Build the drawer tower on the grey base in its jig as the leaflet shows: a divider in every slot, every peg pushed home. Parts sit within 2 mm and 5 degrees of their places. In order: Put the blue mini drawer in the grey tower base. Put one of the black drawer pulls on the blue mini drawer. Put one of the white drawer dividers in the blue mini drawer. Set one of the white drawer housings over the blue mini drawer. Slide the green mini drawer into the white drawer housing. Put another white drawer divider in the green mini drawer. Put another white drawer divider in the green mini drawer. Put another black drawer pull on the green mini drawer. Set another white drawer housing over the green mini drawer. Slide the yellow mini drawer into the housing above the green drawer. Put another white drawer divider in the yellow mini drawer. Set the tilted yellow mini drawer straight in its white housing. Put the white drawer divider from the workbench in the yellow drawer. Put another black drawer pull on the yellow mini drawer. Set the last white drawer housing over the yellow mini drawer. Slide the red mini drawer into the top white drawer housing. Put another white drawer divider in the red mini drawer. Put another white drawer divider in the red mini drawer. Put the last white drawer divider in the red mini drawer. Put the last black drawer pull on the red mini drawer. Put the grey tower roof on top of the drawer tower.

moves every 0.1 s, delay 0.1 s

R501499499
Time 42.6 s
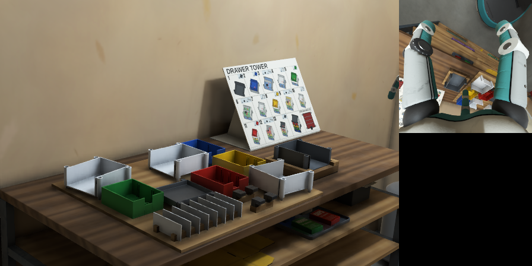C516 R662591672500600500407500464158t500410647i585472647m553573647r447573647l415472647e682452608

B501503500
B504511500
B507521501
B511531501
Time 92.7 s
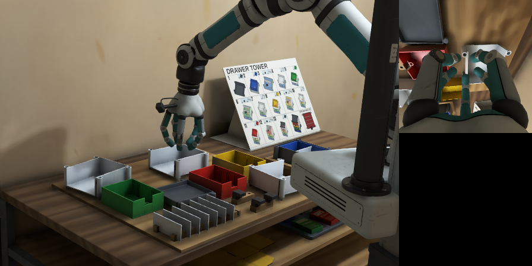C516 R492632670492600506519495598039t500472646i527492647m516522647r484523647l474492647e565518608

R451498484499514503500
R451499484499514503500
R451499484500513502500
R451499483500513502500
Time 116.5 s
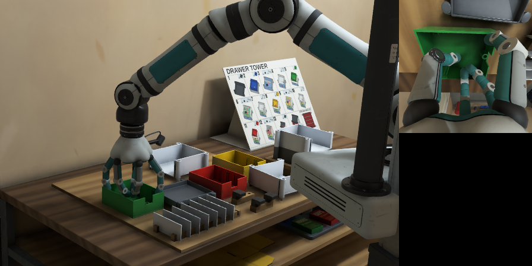C516 R465648616500600500488500401013t500471646i565476648m507505645r494504645l436477648e544528587

Ri522501495l479499495
Ri522503495l478501495
hold
hold
R501490499
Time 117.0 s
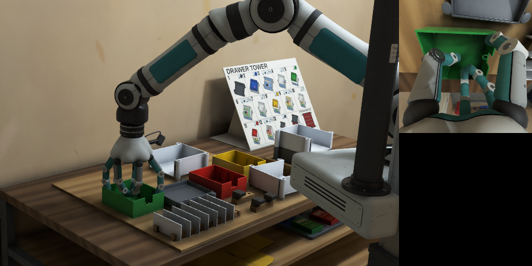C516 R465648616500600500488500401013t500471646i565479648m507505645r494504645l436479648e544528587

R501478499
R501462500
R503451501
R508449504
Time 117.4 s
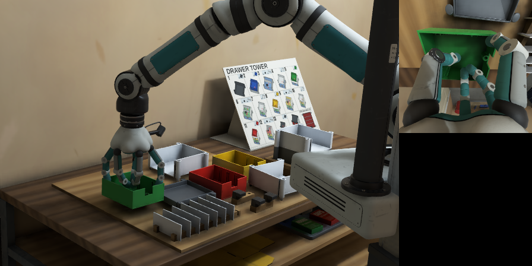C516 R465640616500600500488500401013t500471646i565481648m507505645r494504645l435480648e547523586

R515454510
R527468520
R537482527499500501500
R542490531
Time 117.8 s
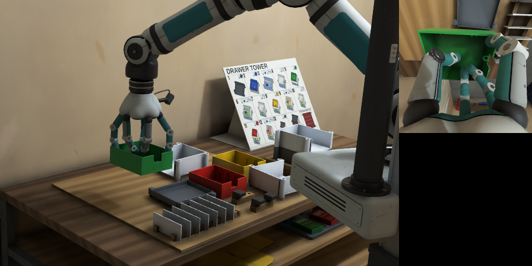C516 R471621621500600500488500401013t500471646i565481648m507505645r494504645l435480648e556513586

R543493532
R542494531
R543494531500500500500
R543494531
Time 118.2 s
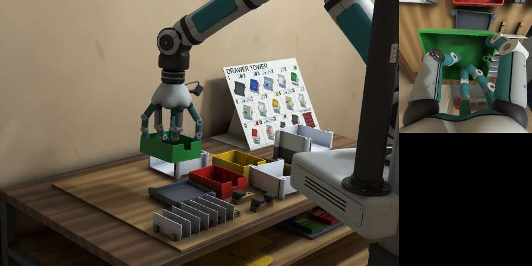C516 R490618635499600499488499401013t500471646i565481648m507505645r494504645l435480648e567505590

R543494531500500500500
R543493531
R542493531500500500500
R542494531499500500500
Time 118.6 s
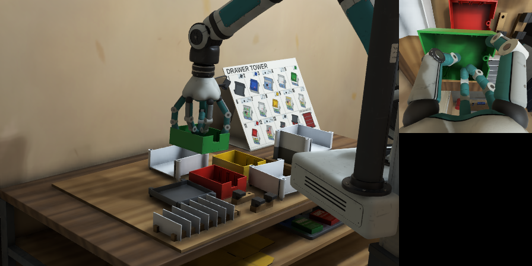C516 R508615650498600498488498401013t500471646i565481648m507505645r494504645l435480648e577501594

R543494531
R543494531500500500500
R543494531
R543494531500500500500
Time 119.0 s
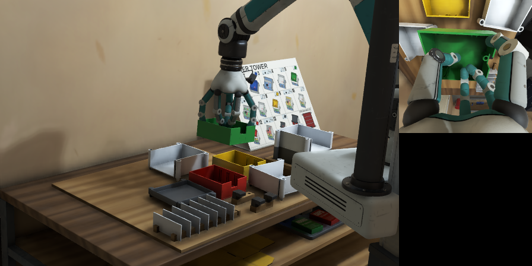C516 R527613664497600497488497401013t500471646i565481648m507505645r494504645l435480648e585499598

R543494531
R543494531500500500500
R543495530
R544496530500500501500
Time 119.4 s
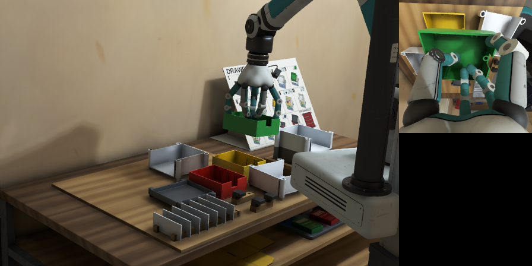C516 R546611679497600496488496401013t500471646i565481648m507505645r494504645l435480648e592500603

R545496529
R545496528
R545497527500500500500
R546499526
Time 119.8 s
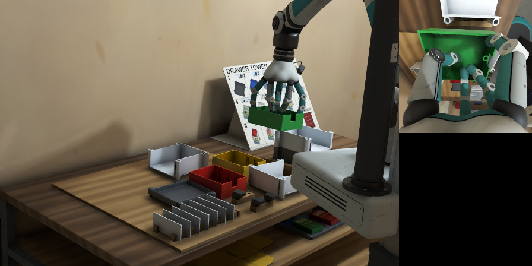C516 R565610692495600496488495401013t500471646i565481648m507505645r494504645l435480648e598501609

R545500525
R539503521500500500500
R531508517
R520511510
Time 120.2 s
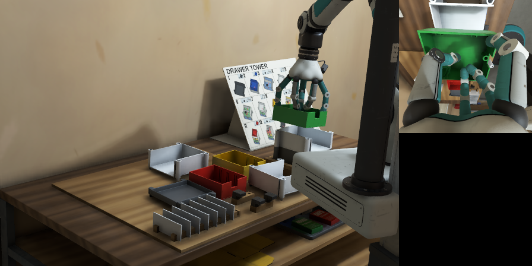C516 R584610703495600495488494401013t500471646i565481648m507505645r494504645l435480648e605505615

R509510504
R502506501
hold
R501499499
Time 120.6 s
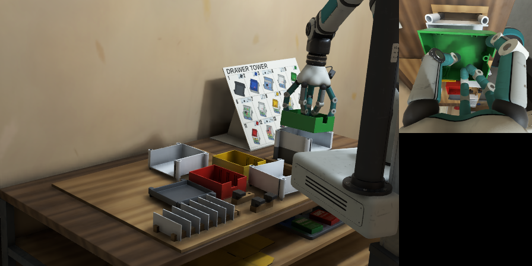C516 R589615707495600495488494401013t500471646i565481648m507505645r494504645l435480648e606508619

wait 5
R500499499
hold
R500499498
hold
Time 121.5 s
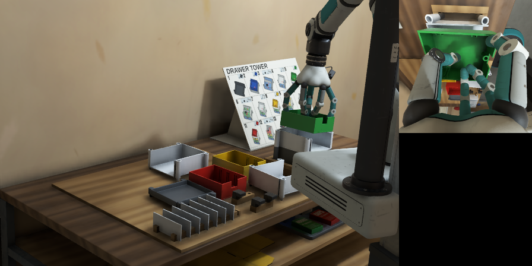C516 R589615707495600495488495401013t500471646i565481648m507505645r494504645l435480648e606507619

hold
R500499500
R500501500502500500500
R500503499503499500500
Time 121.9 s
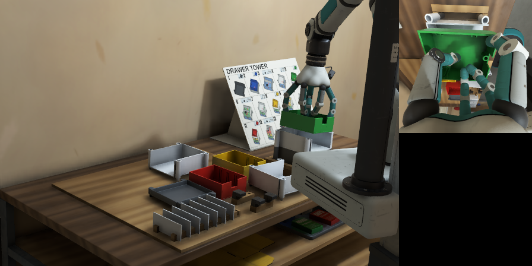C516 R589615707495600496488495401013t500471646i565481648m507505645r494504645l435480648e606507619

R501504499503499500500
R501505499502499500500
R501504499
R501503500
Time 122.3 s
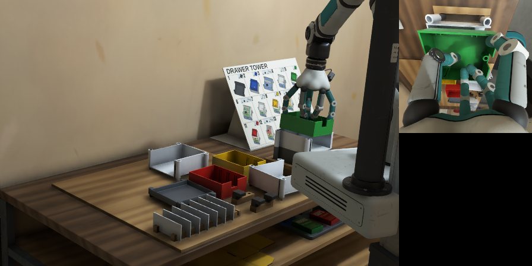C516 R589618707495600499489498401013t500471646i565481648m507505645r494504645l435480648e606507618

R503501501
R502500501501500499500
R500502499503500498500
R499503498503500497500
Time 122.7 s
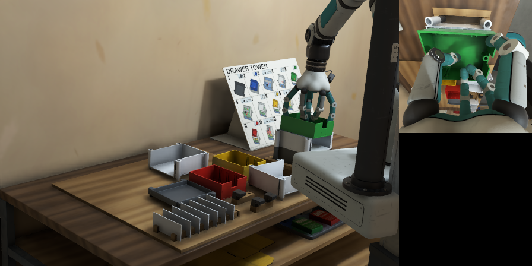C516 R589619707496600500489500401013t500471646i565481648m507505645r494504645l435480648e606507619

R498503497503500497500
R498504498503500498500
R500504498
R501505499
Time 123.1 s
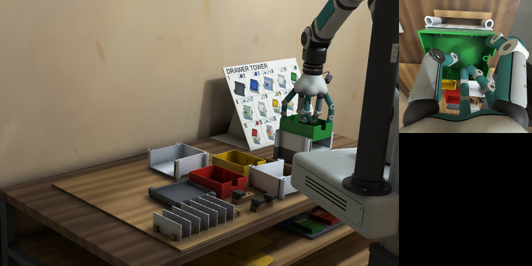C516 R589621707500600504489504401013t500471646i565481648m507505645r494504645l435480648e605506617

R501505499
R500504499
R500504499
R501504499
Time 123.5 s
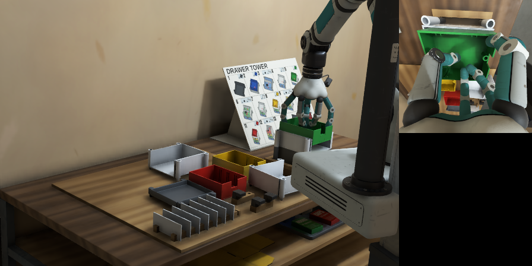C516 R589624707500600504489504401013t500471646i565481648m507505645r494504645l435480648e604507618

R501504499
R501505500
R500505500
R500504499
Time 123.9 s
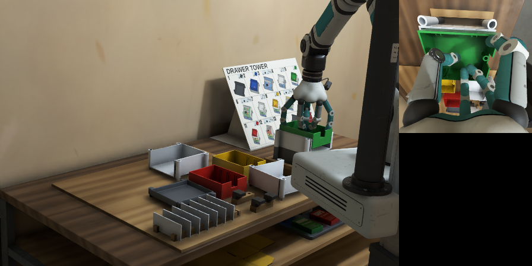C516 R589626707500600504489504401013t500471646i565481648m507505645r494504645l435480648e604508619

R501504499
R501504500
R500504500
R499504500
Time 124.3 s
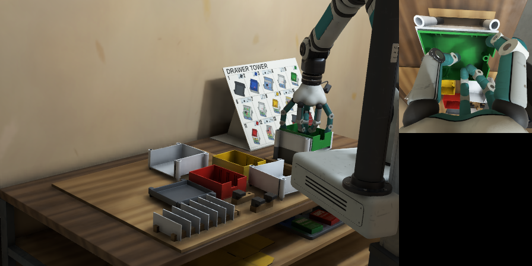C516 R588629707500600504489504401013t500471646i565481648m507505645r494504645l435480648e604509620

R499503501
R499502501
R500502499
R501502499500500500500
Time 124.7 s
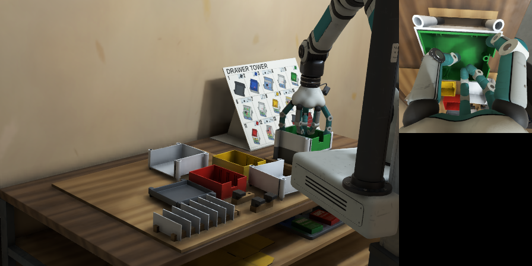C516 R588630707500600504489504401013t500471646i565482648m507505645r494504645l436480648e604510622

hold
hold
Ri492500499l508501499
Ri484501500l515503500
Ri484501500l515503500
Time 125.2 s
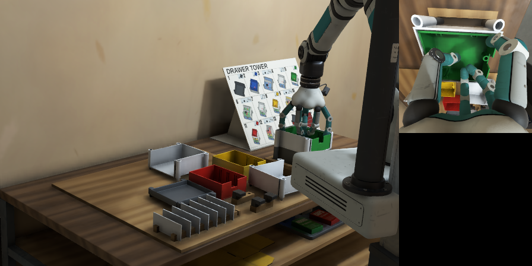C516 R588631707500600504489504401013t500471646i565482648m507505645r494504645l436480648e603511622

hold
hold
hold
hold
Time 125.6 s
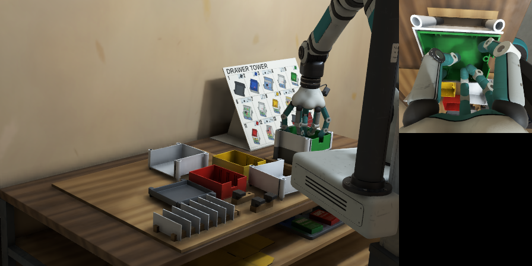C516 R588631707500600504489504401013t500471646i549483648m507505645r494504645l450483648e604511622

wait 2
R500489499t500503500i496503499m506512501r494512501l505502499
R499479498500501500500t500504500i492504499l508503499
R494470491500503500500t500505500i490504499m505510501l510504499
R488466483500506500500t500505500i489504499r497505501l510504499
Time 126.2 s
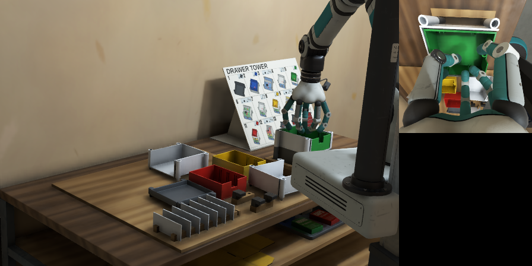C516 R587625707500600504488504401024t500474646i544486647m511514646r490513646l456485647e604509620

R479477471499508500500t500504500i489504500l511504500
R471493462499509500500t500503500i489504500l511504500
R468502459499509500500i489504500l511504500
R469503459499509500500i489504500l511504500
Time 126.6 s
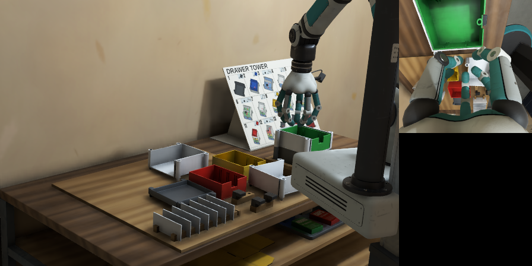C516 R577618693501600504476504403025t500479646i531490647m512517646r488516646l469490647e602501609

R470503458499509500500i495502500m499500500r501500500l506502500
R470504458499509501500t500505498i494502497m495493497r505494497l506502497
R471506458499509501500t500500501i498500499m500500501r500500501l502501499
R471507458499509501500t500499500i498500500m501501500r499501500l502500500
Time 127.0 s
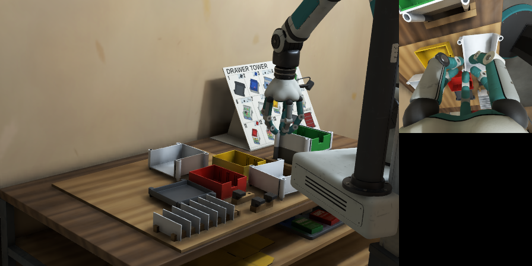C516 R563620674501600503462503407018t500482646i522493645m510514645r490514645l478493646e598496600

R472508458499509501500t500497501i498501501m502503501r498503501l502501501
R472509458499509501500t500499500
R472509457499509501500
R473509457499508501500i499500500l501500500
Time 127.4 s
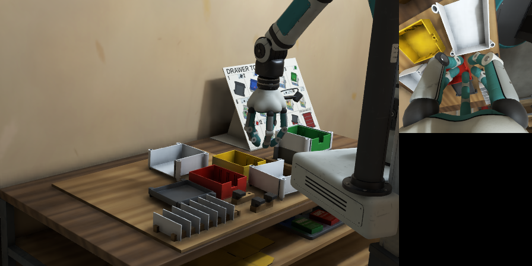C516 R549624655501600502449502414024t500480647i520494646m512516646r488517646l480494646e594494592

R473508458499508501500
R473508458499509501500
R472509458499509501500
R473509457499509501500
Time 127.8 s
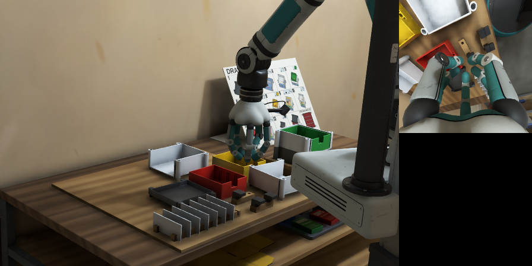C516 R537628636501600501438501421024t500480647i520494646m512516646r488517646l480494646e590493587

R473509458499509501500
R474510460499508501500
R479515468499507501500
R486519477499505501500
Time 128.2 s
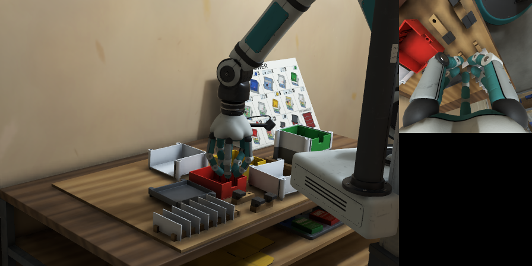C516 R525633618500600501428501430024t500480647i520494646m512516646r488517646l480494646e583494582

R493518488
R498514496500501500500
R501507499
hold
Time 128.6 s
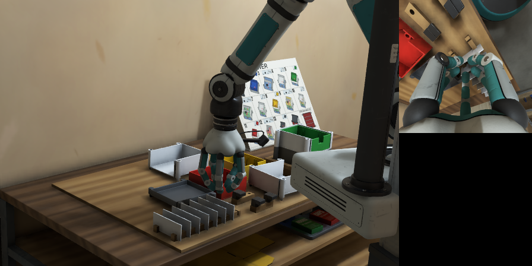C516 R521641614501600500426501433024t500480647i520494646m512516646r488517646l480494646e577497583

hold
hold
hold
R501504499500498501500
R502510499500497501500
